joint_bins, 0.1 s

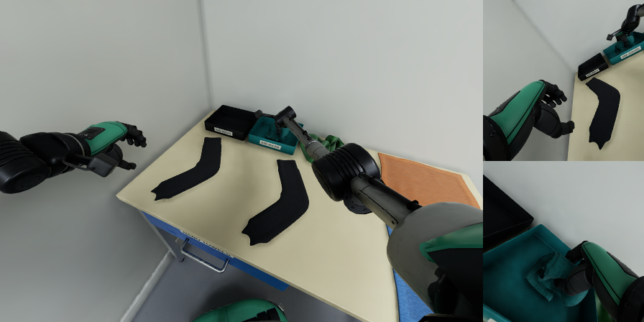R joints 64 16 -24 27 -8 -40 48, 752 -393 844, 23 -15 -96, 82 -51 27, 16, tips 15 26 124, 21 57 126, 4 57 125, -13 51 123, -27 53 110. L joints 40 61 -36 131 38 -58 39, 501 144 1027, 36 -13 -92, -85 35 -38, 46, tips 15 -16 124, 21 -77 125, 4 -77 125, -12 -77 122, -27 -79 109. Torso joints 274. Base. Head -15 40. Camera 122 -22 1331, 68 -20 -71, -26 -97 2

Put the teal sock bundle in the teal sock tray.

128 128 129 129 130 127 126 98 128 122 128 128 137 128 128 137 128 128 137 128 128 138 128 128 128 128 128 128 128 128 122 128 128 128 128 128 128 128 128 128 128 128 128 128 128 128 128 128 128 128 128 128
